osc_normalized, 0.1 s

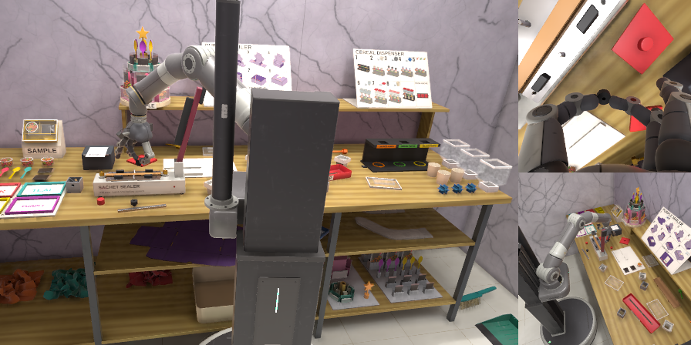R 567 507 84, 6 7 -100, 64 76 9, 16, tips 0 -22 158, 30 96 175, 0 17 160, -30 101 174. Base. Camera -1008 149 739, 91 -8 -40, -6 -100 7

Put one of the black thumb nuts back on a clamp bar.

[-0.106, -0.006, 0.131, -0.006, -0.002, 0.169, 0.99, 0.000, 0.000, 0.000, 0.000, 0.000, 0.000, 0.000, 0.000, 0.000, 0.000, -0.026, 0.011, 0.000, 0.000, 0.000]
